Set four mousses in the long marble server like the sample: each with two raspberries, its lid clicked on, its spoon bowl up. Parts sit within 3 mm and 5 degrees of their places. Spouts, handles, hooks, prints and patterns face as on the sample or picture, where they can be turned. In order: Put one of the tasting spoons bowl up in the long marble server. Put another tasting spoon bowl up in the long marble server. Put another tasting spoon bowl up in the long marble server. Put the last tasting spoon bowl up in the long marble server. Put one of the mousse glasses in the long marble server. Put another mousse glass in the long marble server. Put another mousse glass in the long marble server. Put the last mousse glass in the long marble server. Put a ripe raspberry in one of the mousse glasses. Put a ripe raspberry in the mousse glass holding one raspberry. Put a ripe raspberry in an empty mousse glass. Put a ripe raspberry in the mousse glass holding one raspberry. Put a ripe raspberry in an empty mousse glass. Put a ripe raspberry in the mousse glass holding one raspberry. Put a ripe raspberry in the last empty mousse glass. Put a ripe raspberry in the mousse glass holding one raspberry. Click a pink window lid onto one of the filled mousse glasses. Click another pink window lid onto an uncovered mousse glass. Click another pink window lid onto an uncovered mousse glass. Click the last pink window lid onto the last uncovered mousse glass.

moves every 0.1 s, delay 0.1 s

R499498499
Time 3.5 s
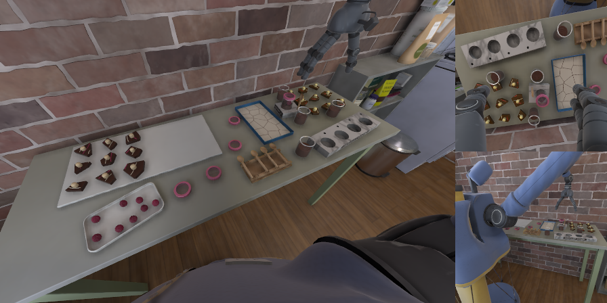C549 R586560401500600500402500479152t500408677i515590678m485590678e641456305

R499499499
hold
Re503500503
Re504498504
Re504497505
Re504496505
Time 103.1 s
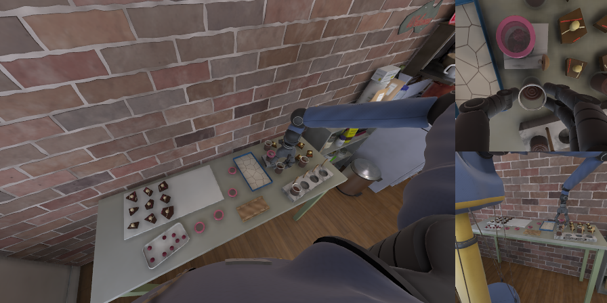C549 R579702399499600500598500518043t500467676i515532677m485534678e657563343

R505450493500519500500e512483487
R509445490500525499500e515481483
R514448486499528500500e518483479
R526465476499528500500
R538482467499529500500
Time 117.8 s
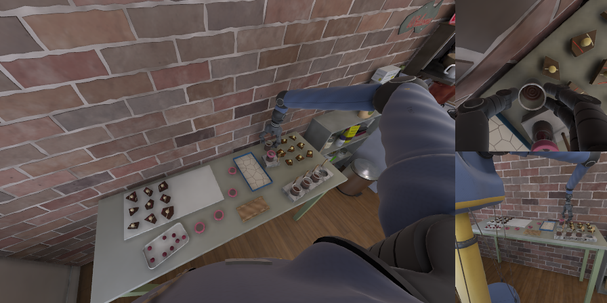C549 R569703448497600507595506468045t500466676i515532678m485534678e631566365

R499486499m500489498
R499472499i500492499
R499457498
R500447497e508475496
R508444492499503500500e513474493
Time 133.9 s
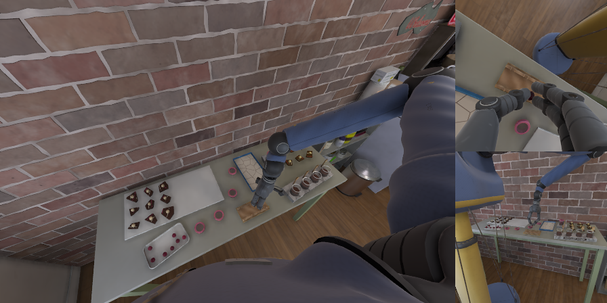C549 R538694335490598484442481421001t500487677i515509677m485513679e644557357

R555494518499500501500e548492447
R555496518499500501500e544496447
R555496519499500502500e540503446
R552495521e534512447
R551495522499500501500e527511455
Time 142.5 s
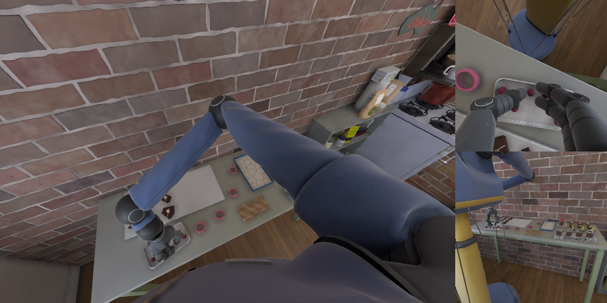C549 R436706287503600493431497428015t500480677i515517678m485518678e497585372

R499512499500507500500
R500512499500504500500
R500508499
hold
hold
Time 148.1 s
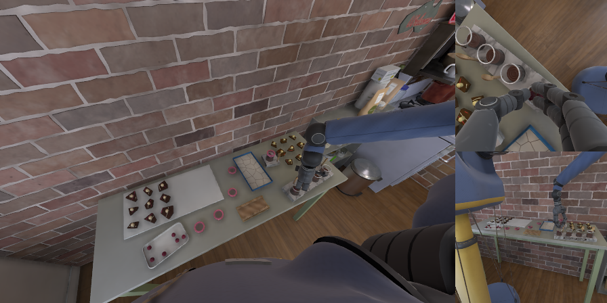C549 R597690361521597509459517410002t500487676i515510677m485514678e669551329

R498498498
hold
hold
hold
R498506498
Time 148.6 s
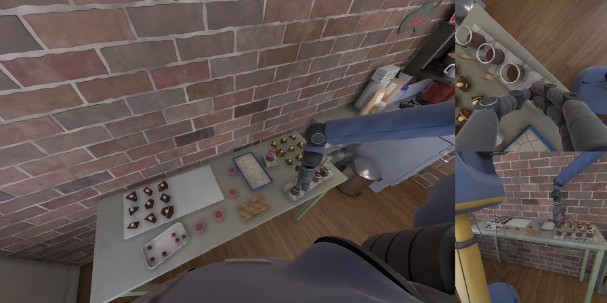C549 R597689361521597509459517410002t500487676i515510677m485514678e669551330

R498512497
R498509497
hold
hold
hold
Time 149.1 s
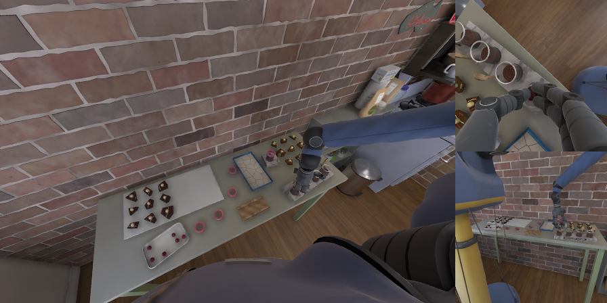C549 R597694360521597509459517410002t500487676i515510677m485514678e668553331

hold
Rt500501500m500498500
Rm500499500
Rt500499500i500501500m500501500
Rt500498500i500503500m500502500
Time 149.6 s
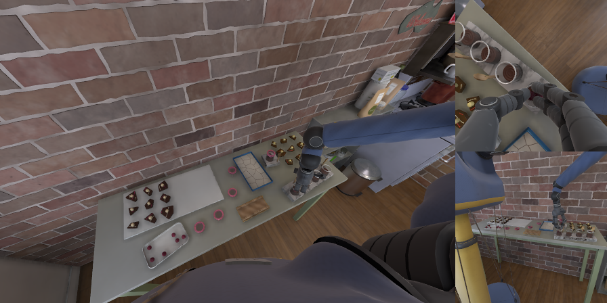C549 R596693360521597509459517410002t500487677i515510677m485514678e668553331

Rt500496500i500504500m500504500
Rt500496500i500504500m500504500
Rt500496500i500504501m500502500
Ri500504501
hold
Rt500499500
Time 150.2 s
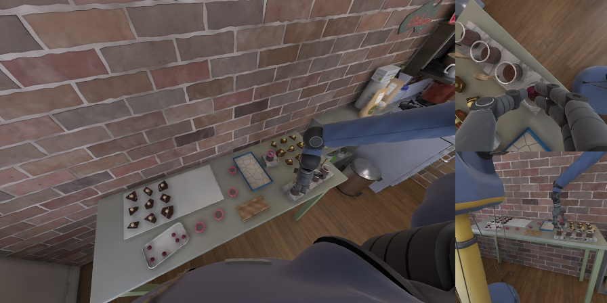C549 R596693360521597509459517410013t500481677i515516678m485518678e668553331

hold
Ri500501500
hold
R499497499
R499487499500499500500
R499477499498497502500
R500470498495492508500
R501468499493488513500
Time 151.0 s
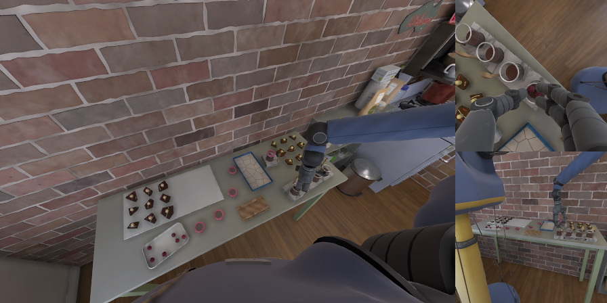C549 R596687360517598507462514408014t500481677i515518678m485518678e670551328

R502474499494488512500
R500481500495491509500
R498490501497495505500e507498485
R498496501
hold
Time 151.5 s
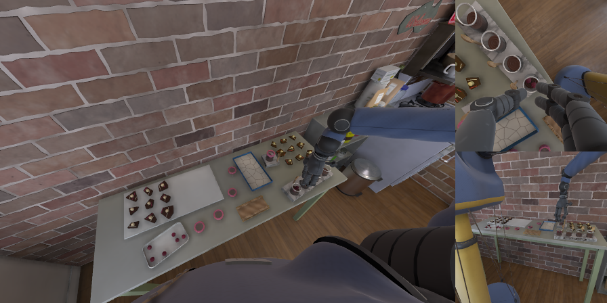C549 R596678361500600500476500403014t500481677i515518678m485518678e680551310

hold
hold
hold
R500498498
R500499498
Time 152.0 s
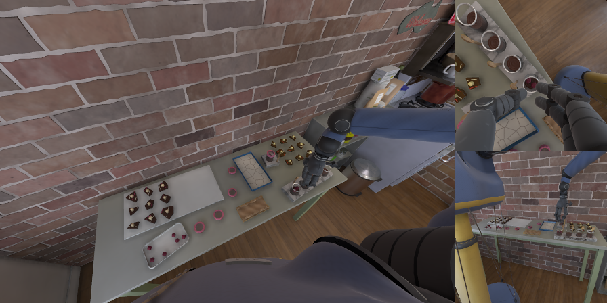C549 R597678361501600500476500403014t500481677i515518678m485518678e681550309

hold
hold
hold
R499498498 B499504497
B495516490
B491531482
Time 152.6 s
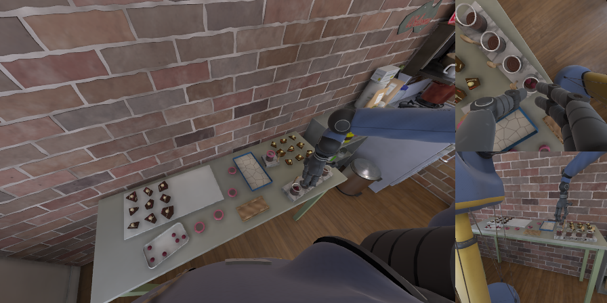C549 R597678360500600500476500403014t500481677i515518678m485518678e680550308

B489542476
B489545473
B491540475
B493527484
B496511494
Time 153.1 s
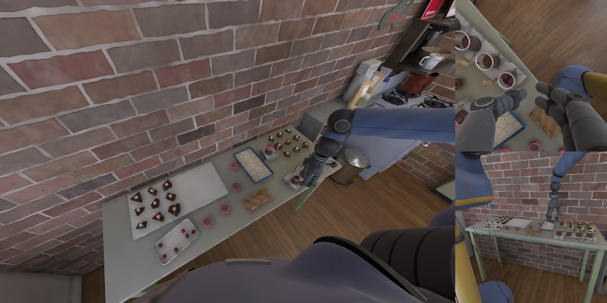C549 R596677360501600501476501403014t500481677i515518678m485518678e680550308

hold
hold
hold
hold
hold
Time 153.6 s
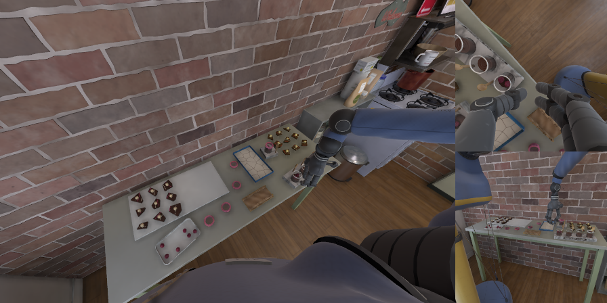C549 R597679360500600500476500403014t500481677i515518678m485518678e680551308

hold
hold
hold
hold
R486500493500501500500
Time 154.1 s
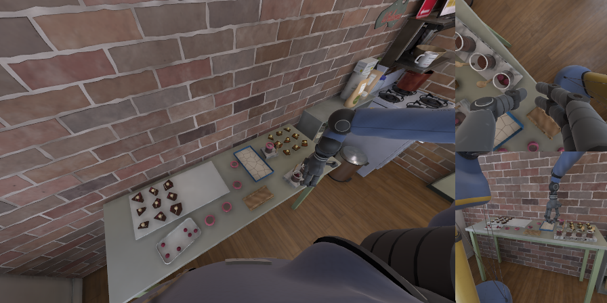C549 R597678360501600500476500403014t500481677i515518678m485518678e681551309

R471502486
R456505481500502499500
R447507478499503499500e472498548
R443508476499503499500e466499553
R444508475499503500500e463503554
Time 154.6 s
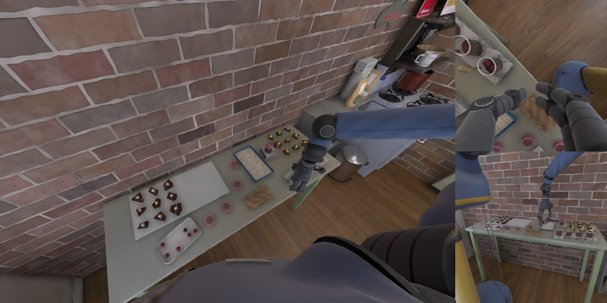C549 R583680354501600500474500404014t500481677i515518678m485518678e671550326

R446508474499503500500e458507552
R449507475500503500500e456509549
R450505476500503500500e452508545
R451507476499503500500e448513543
R451508477499503500500e447514541
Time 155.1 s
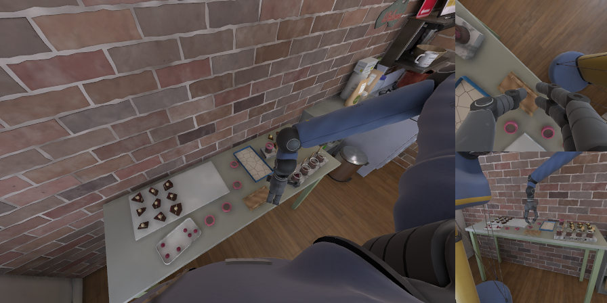C549 R551687339503600499468500405014t500481677i515518678m485518678e644555357

R451508476499502500500e442515538
R451505477499502500500e439515533
R451507476499503500500e438517529
R451507476500503500500e437518525
R452507476500503500500e437517521
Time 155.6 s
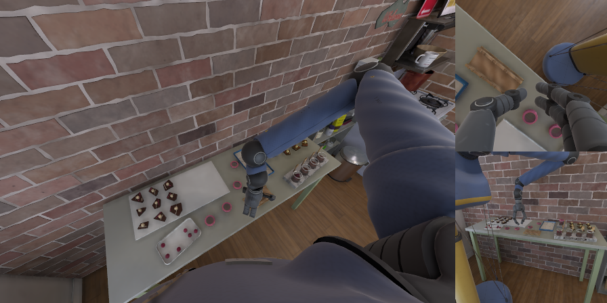C549 R525690326503600497462498407014t500481677i515518678m485518678e606562379

R452507476e436517516
R450507476499503500500e434517511
R447507476499503500500e433517507
R446508474500503500500e432519503
R445508473500503500500e432519498
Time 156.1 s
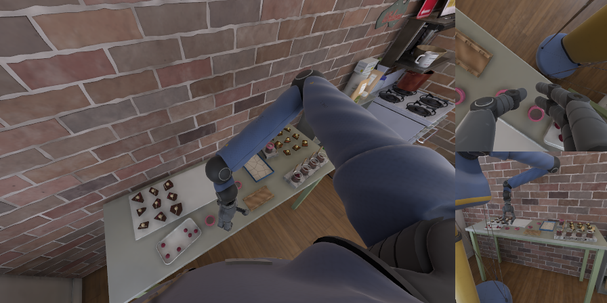C549 R498694313504600496458498409014t500481677i515518678m485518678e565571387

R444508472499503500500e435518494
R445509472499503500500e437517490
R446508472500503500500
R445508471500503500500
R447508472500503500500e446513483
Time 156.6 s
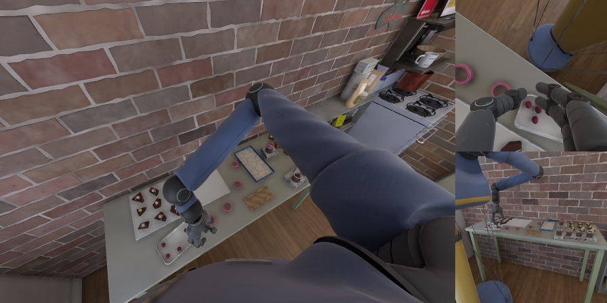C549 R468699298505600494452497412014t500481677i515518678m485518678e526581383

R452508475500503500500e444493484
R462508481500502501500e455490485
R475510487500501501500e477502490
R486509492499501501500e492508494
R495504497
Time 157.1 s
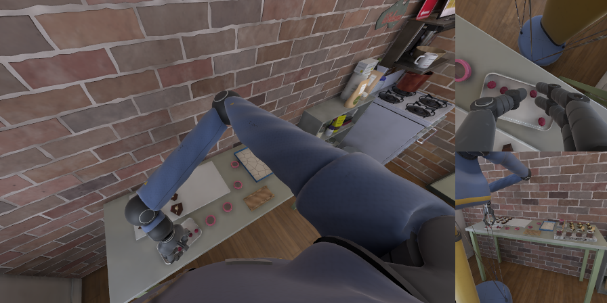C549 R447704287505600494448498414014t500481677i515518678m485518678e499582374

hold
hold
hold
hold
hold
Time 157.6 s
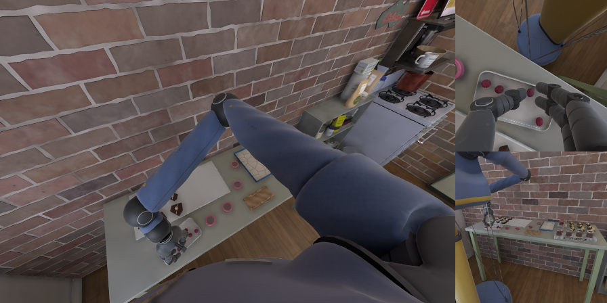C549 R444706285505600493448497415014t500481677i515518678m485518678e498583373

hold
hold
hold
R500500499
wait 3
R499506500
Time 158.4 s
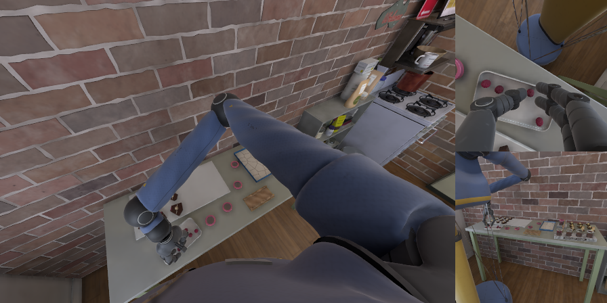C549 R444706286504600493448496415014t500481677i515518678m485518678e499584373

R498511501501500499500
R499511500
R499508499
R499505499
hold
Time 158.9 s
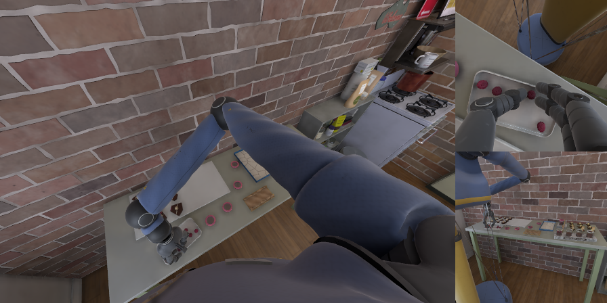C549 R444711286506600494448498415014t500481677i515518678m485518678e498587372

hold
hold
Rt500505500i500495500m500494500
hold
Rt500505500i500495500m500494500
Rt500505500i500495500m500494500
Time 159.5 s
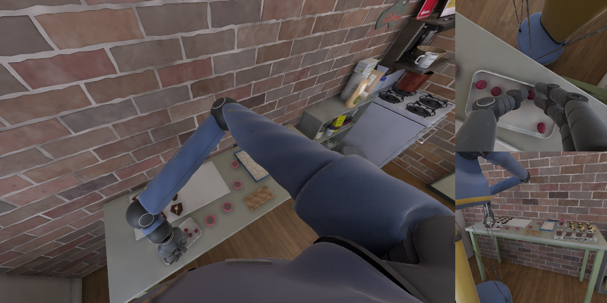C549 R444711286505600494448498415010t500483677i515516678m485516679e498587372

Rt500500499i500495500m500499499
Ri500495500
Rt500503499i500499500m500496499
Rt500505499i500501499
Rm500496499
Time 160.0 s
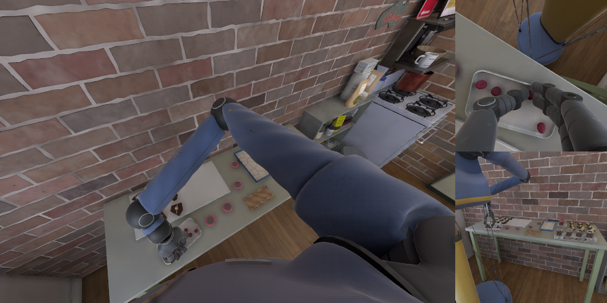C549 R444711286505600494448498415003t500485676i515508678m485513678e498587372

hold
Rt500502499m500496498
hold
hold
R504488501
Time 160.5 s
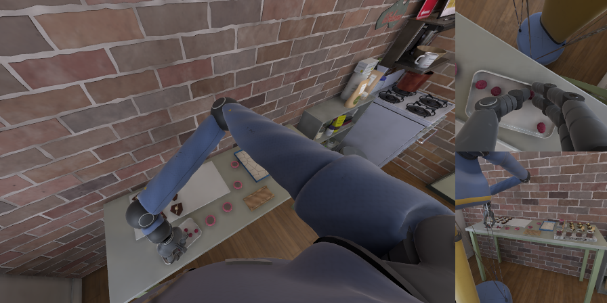C549 R444711286505600494448498415002t500487676i515510677m485512679e498587372

R511478504500500501500
R526476512499500501500
R541478520499500501500e550479524
R550478525499500501500e562476526
R553478526498500501500e570476523
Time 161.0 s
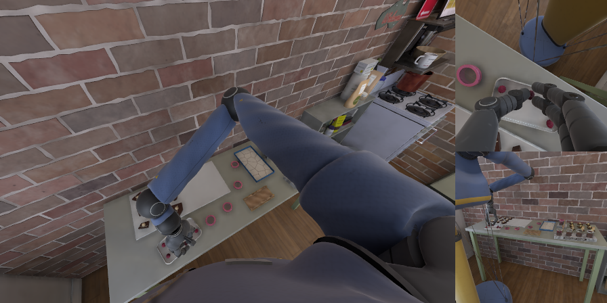C549 R455702292504600493448496415002t500487676i515510677m485512679e511579379

R553478526498500501500e575476519
R552478526499500501500e579475516
R548482525499500501500e578479509
R546485524498500501500e579481502
R545489524e576476500
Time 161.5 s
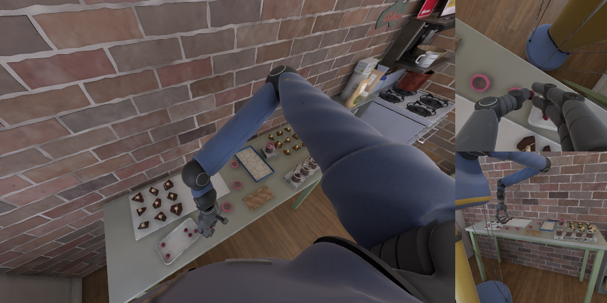C549 R483690307500600491448492415002t500487676i515510677m485512679e550566388

R545494525499500501500e573477493
R543497525499500501500e575482489
R543498525e578488483
R545498526499500500500e579491479
R546500526499500501500e579490474
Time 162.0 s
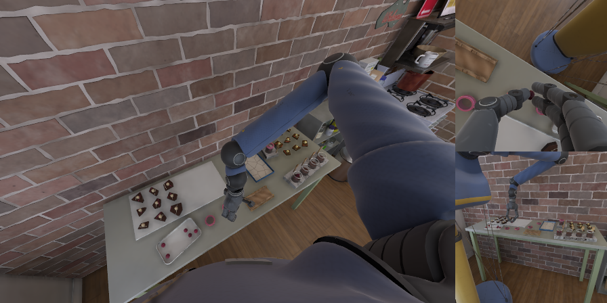C549 R505688320497599489448489415002t500487676i515510677m485512679e591556384

R546500526499500501500e576491469
R546497528499500501500e572489465
R549500529499500501500e569491460
R550500529499500501500e565492457
R552497531499500501500e562490454
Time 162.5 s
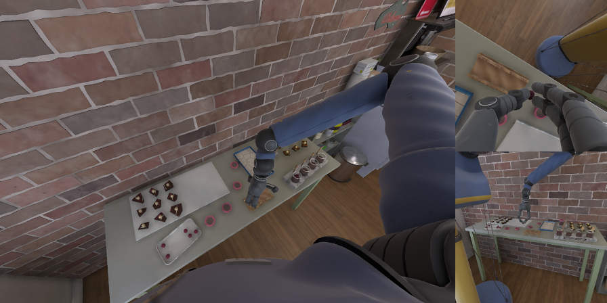C549 R533689338495599486449485415002t500487676i515510677m485512679e630552367

R552498531499500501500e554493455
R552499530499500501500e546496457
R552498532499500501500e543504456
R552500531499500501500e540515456
R553499532
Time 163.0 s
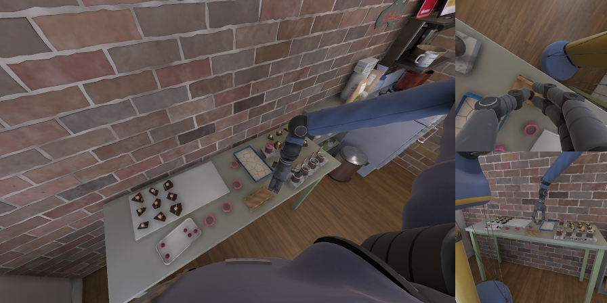C549 R562687356491598483450481416002t500487676i515510677m485512679e659548343

R552498533500500501500
R550499534499500501500
R550499534e510499486
R549498535500500501500e506497490
R550498535499501501500e504498495
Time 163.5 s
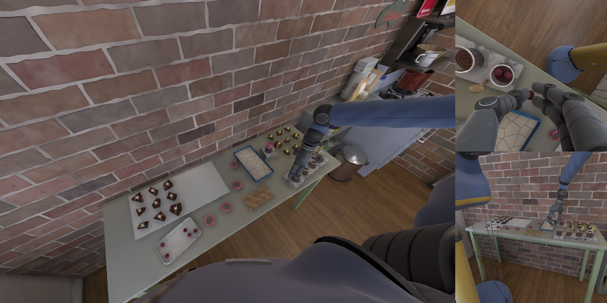C549 R591687375488597481450477416002t500487676i515510677m485512679e670550327

R546498531e500499500
R540499526500500500500e499500502
R531500521500499501500e497500505
R520503514e497503507
R510505507e496507505
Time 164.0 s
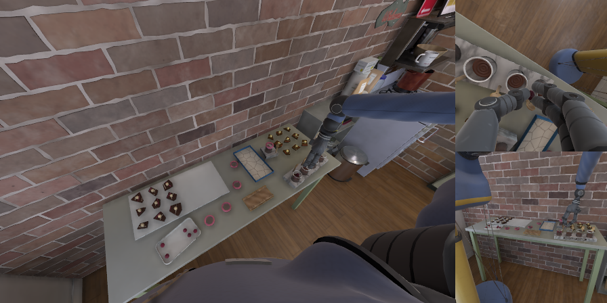C549 R615688392484596479451474417002t500487676i515510677m485512679e671550325

hold
R500499499
hold
hold
hold
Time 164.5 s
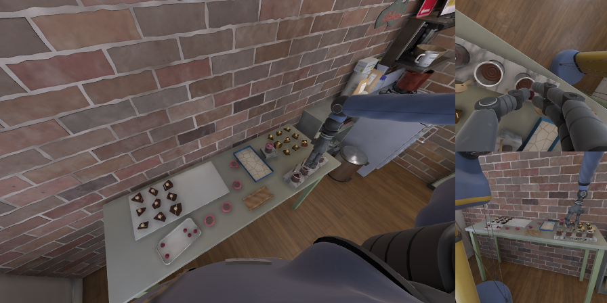C549 R618690394485597479451474417002t500487676i515510677m485512679e671552326

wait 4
R498497498
hold
hold
hold
R500503499
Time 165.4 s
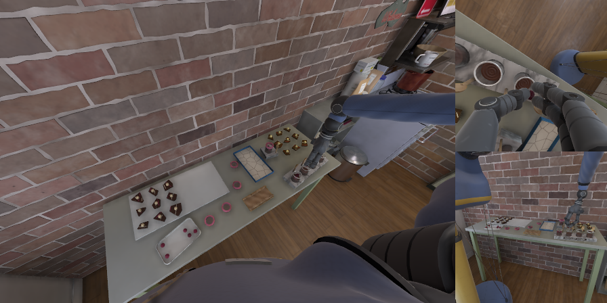C549 R618690394485597479451474417002t500487676i515510677m485512679e671551326

R502507499
R502508498
R500507498
R499504499
hold
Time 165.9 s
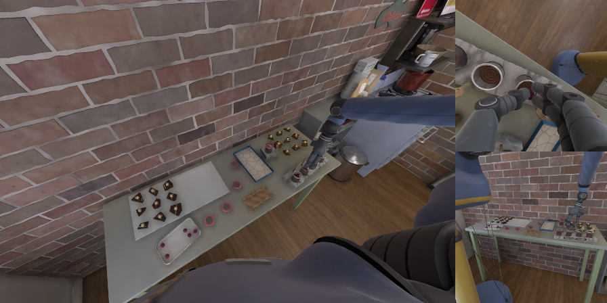C549 R618694394485597479451474417002t500487676i515510677m485512679e670553327

R499498498
hold
Rm500497499
Rt500501500m500499500
Rt500499500i500501500m500501500
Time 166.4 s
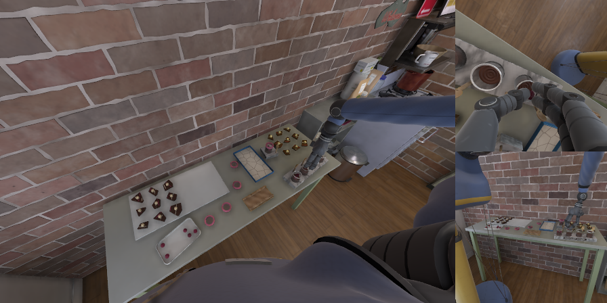C549 R618694394485597479451474417002t500487676i515510677m485512679e670553327

Rt500498500i500503500m500502500
Rt500496500i500504500m500503500
Rt500495500i500505500m500504500
Rt500497500m500504500
Rt500498500i500504501m500503499
